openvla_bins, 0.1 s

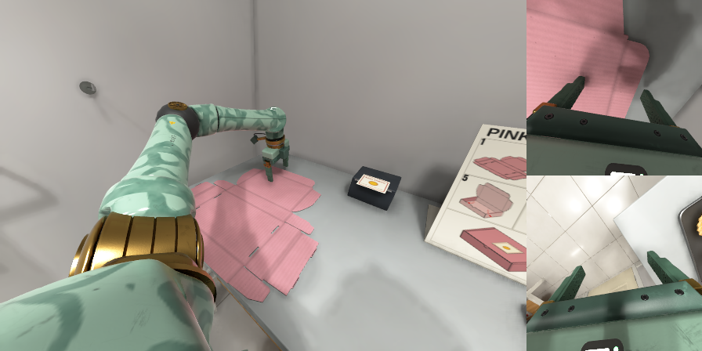R 537 378 -99, 0 86 51, -43 -46 78, 110. L 60 -19 705, 13 77 63, 61 -56 56, 99. Base. Head 65 31. Camera 368, 0 -86 -51

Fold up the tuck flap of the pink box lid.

128 128 128 128 128 128 255 129 130 130 117 124 135 244 128 128 128 128 128
